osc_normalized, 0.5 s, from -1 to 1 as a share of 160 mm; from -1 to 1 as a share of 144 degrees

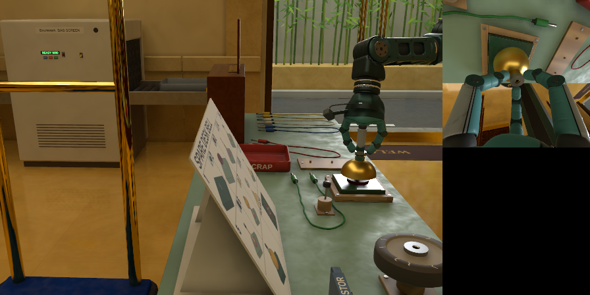R 557 -267 993, -26 -9 -96, -91 -30 27, 30, tips 0 -23 152, 20 12 153, -20 12 153. Base. Camera 1592 106 1323, -75 -59 -29, -62 78 0

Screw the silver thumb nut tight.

[-0.012, 0.011, -0.003, 0.000, 0.001, 0.413, 0.52, 0.000, 0.003, 0.006, 0.000, 0.000, 0.000, 0.000, 0.000, 0.000, 0.000, 0.000, 0.000]
